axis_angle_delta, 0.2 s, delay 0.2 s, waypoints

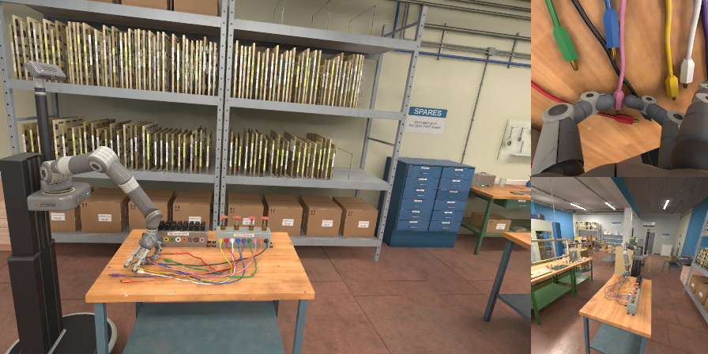R 536 -106 8, -8 -2 -100, -61 -79 7, 14, tips 0 -20 158, 30 125 157, 0 18 160, -30 125 157. Base. Camera 862 -1673 925, 18 95 -24, 98 -17 8

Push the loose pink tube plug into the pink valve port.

position: 0.1 0.0 0.0; gripper: 0.8; thumb: 0.0 0.1 0.0; index: 0.0 0.0 0.0; middle: 0.0 -0.4 0.0; ring: 0.0 0.0 0.0
base: 0.0 0.0 -0.1
